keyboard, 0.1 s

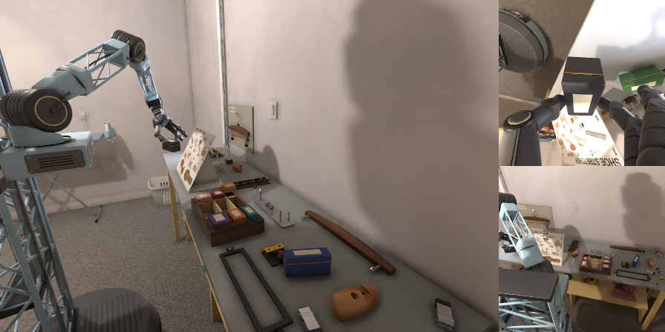R -510 286 1494, 39 87 -30, 63 -2 77, 55, tips 0 -41 176, 30 104 172, 0 38 178, -30 103 172. Camera 463, 0 30 95, 100 2 0

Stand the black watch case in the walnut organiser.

> f1 s29 e1 x15 index 0 2 -1 ring 0 2 -1
